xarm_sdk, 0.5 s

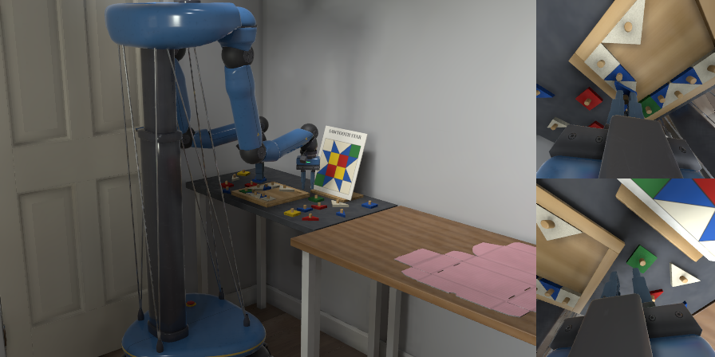R 466 -175 64, 0 0 -100, 70 -72 0, 26. L 392 46 72, 0 0 -100, -80 -60 0, 11. Base. Camera -1365 -2098 810, 62 74 -26, 77 -64 0
right.set_servo_cartesian([466.5, -175.5, 63.7, -179.8, 0.0, 44.1])
right.set_gripper_position(233)
left.set_servo_cartesian([392.2, 45.9, 72.3, 180.0, 0.1, -53.3])
left.set_gripper_position(96)
base.move(0.0, 0.0, 0.0)

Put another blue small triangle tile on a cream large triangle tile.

right.set_servo_cartesian([493.9, -197.1, 47.8, -180.2, 0.0, 44.9])
left.set_servo_cartesian([357.6, 29.0, 55.3, 179.8, 0.0, -68.6])
left.set_gripper_position(0)
base.move(0.0, 0.1, 0.0)
